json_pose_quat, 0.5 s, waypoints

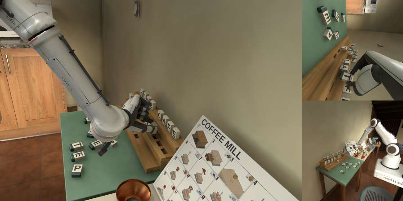R 734 -65 132, 85 8 -52, -3 99 11, 13, tips 22 42 176, 22 88 178, 10 63 89, -14 60 79, -31 59 72. Base. Camera 423 -747 620, 36 81 -46, 93 -36 8
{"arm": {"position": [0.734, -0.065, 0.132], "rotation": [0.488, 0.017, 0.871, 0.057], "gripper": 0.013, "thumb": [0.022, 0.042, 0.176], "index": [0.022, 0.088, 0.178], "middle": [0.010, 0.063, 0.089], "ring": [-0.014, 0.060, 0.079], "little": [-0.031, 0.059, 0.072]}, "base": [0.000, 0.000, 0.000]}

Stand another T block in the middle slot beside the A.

{"arm": {"position": [0.737, -0.067, 0.129], "rotation": [0.544, 0.012, 0.838, 0.052], "gripper": 0.000, "thumb": [0.022, 0.052, 0.174], "index": [0.023, 0.079, 0.175], "middle": [0.010, 0.064, 0.089], "ring": [-0.015, 0.060, 0.079]}}
